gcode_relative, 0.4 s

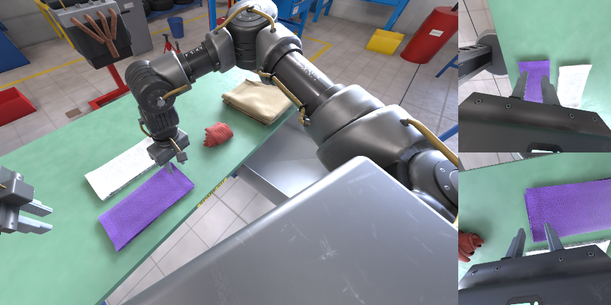R 467 -37 872, -2 7 -100, -37 93 7, 39. L 386 240 1001, 0 0 -100, 100 0 0, 28. Base. Head -30 54. Camera 113 -37 1365, 51 -29 -81, -50 -87 0

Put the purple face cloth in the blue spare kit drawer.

T1 G91 G1 X0.4 Y1.0 Z-40.6 A1.4 B0.7 C-1.8 S46.4
